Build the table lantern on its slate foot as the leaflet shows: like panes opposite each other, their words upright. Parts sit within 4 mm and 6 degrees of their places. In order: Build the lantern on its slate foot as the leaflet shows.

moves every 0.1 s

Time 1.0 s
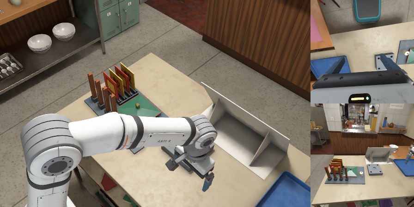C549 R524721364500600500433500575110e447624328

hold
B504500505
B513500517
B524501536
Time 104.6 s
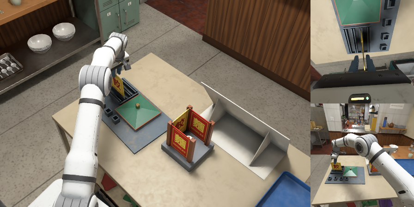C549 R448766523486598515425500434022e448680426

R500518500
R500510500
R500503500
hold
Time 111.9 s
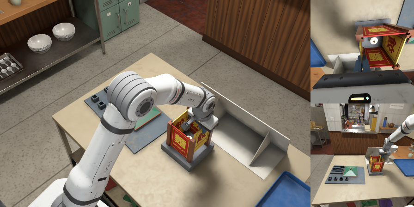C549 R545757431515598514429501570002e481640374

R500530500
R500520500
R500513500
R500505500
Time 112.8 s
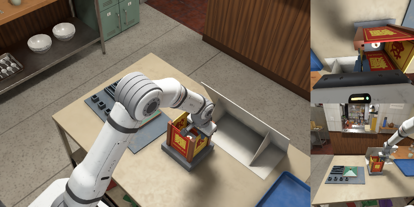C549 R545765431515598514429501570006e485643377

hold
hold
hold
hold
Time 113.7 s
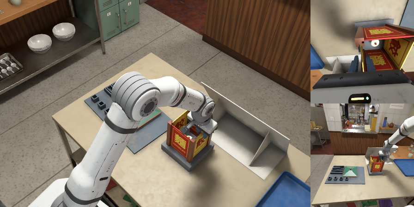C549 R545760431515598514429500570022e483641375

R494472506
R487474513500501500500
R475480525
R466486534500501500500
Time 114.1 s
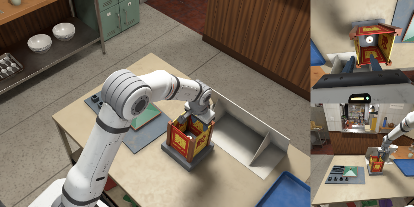C549 R540750436515598514430500571046e477638374

R461493539
R459498539500501501500
R458503538
R458507538500501500500
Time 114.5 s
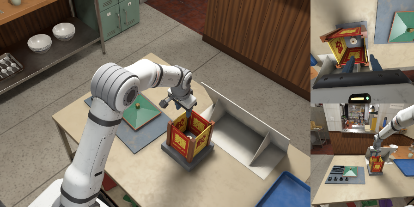C549 R526748450514598514430500572046e471638380

R458512537500501500500
R458516536501501500500
R459520534501501500500
R461523533501501500500
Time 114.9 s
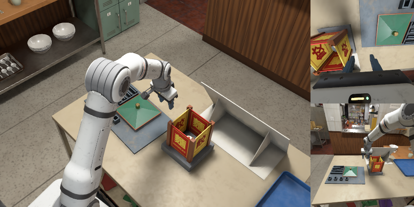C549 R507754466515598514432500573046e465642390

R461526532
R462528532500501500500
R462528532
R462529531501501500500
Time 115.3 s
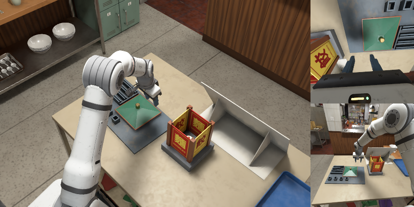C549 R491765479516598513433501574046e460650402

R463530529501501500500
R466528527
R474522521500501500500
R483514514
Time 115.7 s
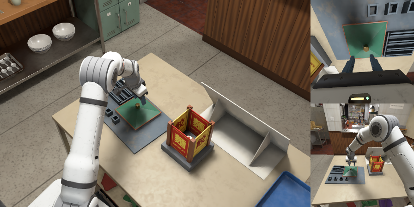C549 R478777490516598513434501575046e454659412

R492506506
R497502502501500501500
R500500500
hold
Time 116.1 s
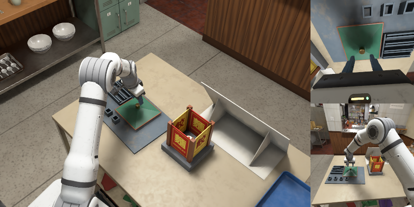C549 R476778492515598513434500575046e453661413

hold
R500507500
R500515500
R500523500
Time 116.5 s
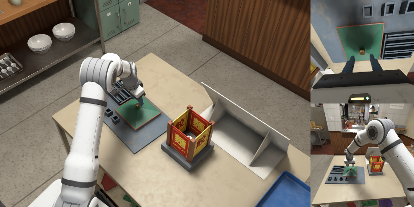C549 R476781491515598513434500575046e454662414

R500524500
R500521500
R500517500
R500510500
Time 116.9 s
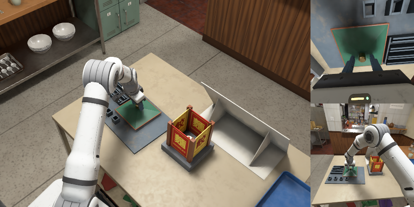C549 R476789492515598513434500575046e454667418

hold
hold
R500499500500500500460
R500499500500500500460
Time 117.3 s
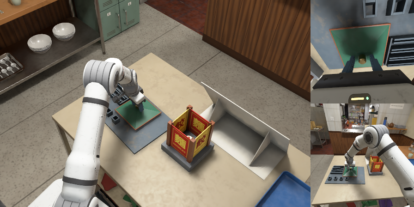C549 R476791492515598513434500575042e454668418

R500499500500500500460
R500500500500500500463
R500500500
hold
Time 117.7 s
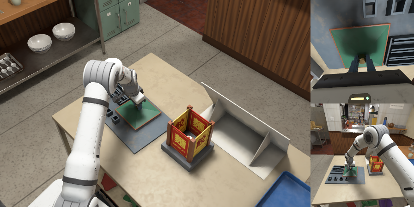C549 R476791492515598513434500575021e454668418

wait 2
R500496500
R500490500
R500481500
R500476499
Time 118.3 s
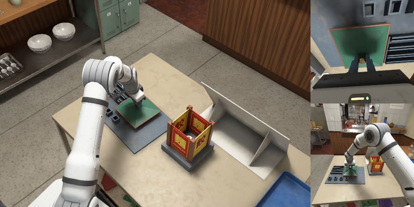C549 R476786492515598513434500575021e454666417

R500478499
R500484500
R500492500
R500496500
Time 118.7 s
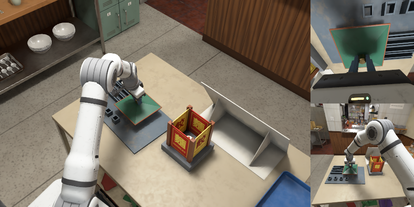C549 R476781492515598513434500575021e454662414

hold
hold
R503492497
R507484494
R514470488
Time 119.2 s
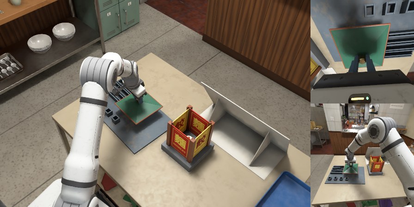C549 R478777490515598513434500575021e454660413

R519460483500499500500
R523454480
R524453478500499499500
R525453477500499499500
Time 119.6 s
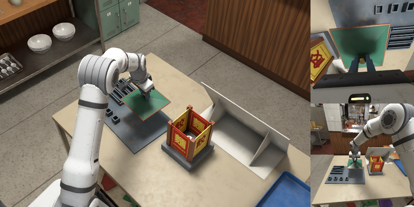C549 R487759482516598514433500574021e457649402

R527454477
R529456475500499500500
R530458474
R532462471500499500500
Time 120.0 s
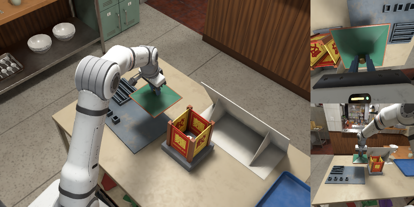C549 R499742472515598515432500573021e459640389

R534468468499499500500
R538477465499499500500
R541485464500499500500
R542494463500499500500
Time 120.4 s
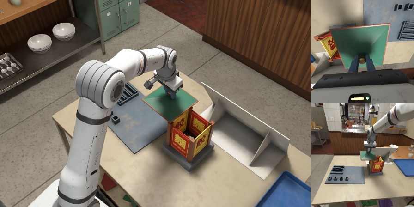C549 R514733458514598515431499572021e463634378

R542500463500499499500
R541505464500499499500
R539508467
R530508474500499500500
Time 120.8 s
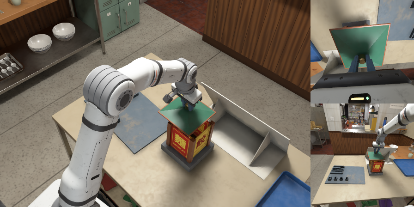C549 R529735446515598515430500571021e469633372

R520507483
R509503492
hold
hold
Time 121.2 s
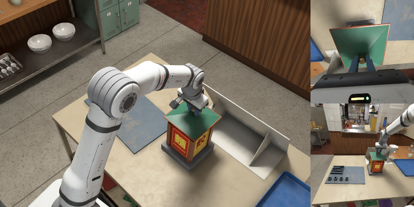C549 R534737441515598515429500571021e471634371

hold
hold
R499503500
R499507500
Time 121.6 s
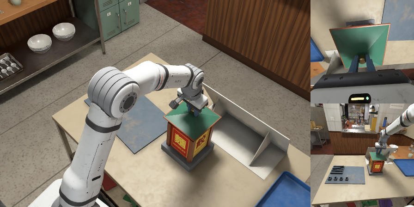C549 R534738441515598515429500571021e471634372

R499511500499499500500
R500511500
R500509499
R500507499
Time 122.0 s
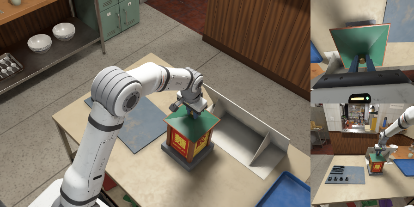C549 R534743441514598514429500570021e473635373

R500506499
R500506500
R500506500
R499505500
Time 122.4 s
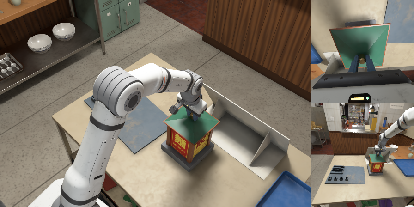C549 R534746441514598514429500570021e474636374

hold
hold
hold
R500500499500500500525
hold
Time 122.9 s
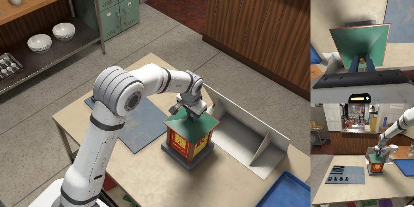C549 R534746441514598515429500570023e474636375

hold
R500500500
hold
hold
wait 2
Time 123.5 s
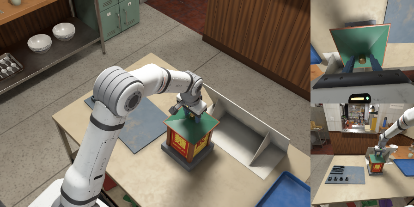C549 R534746441514598514429500570046e474636375

R500494500
R500486500
R499472499
R497463496
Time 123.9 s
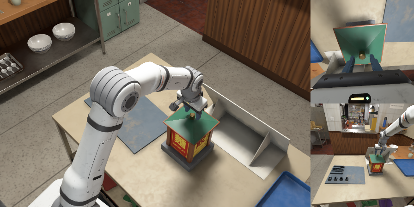C549 R534739441514598514429500570046e472635373

R491458489
R484460481
R478466475
R476473473
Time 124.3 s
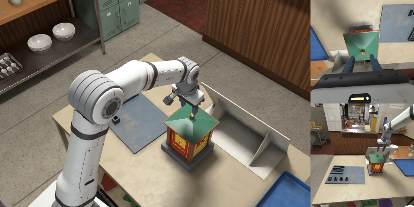C549 R527724433515598515429500570046e463628363

R481483478
R487490486
R494496493
hold
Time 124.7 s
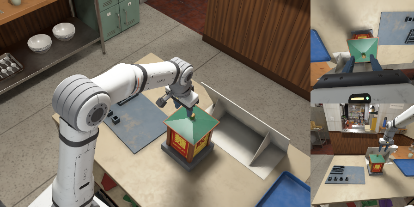C549 R522720428514598515429500570046e457625355

hold
hold
hold
hold
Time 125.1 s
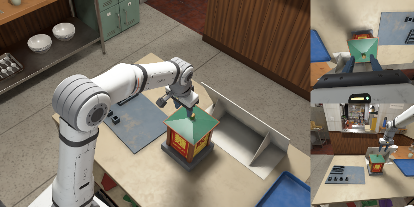C549 R522720428514598514429500570046e457625355

hold
hold
hold
hold
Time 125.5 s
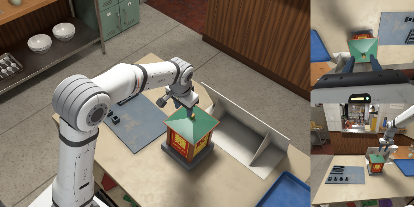C549 R522720428514598514429500570046e457625355

done
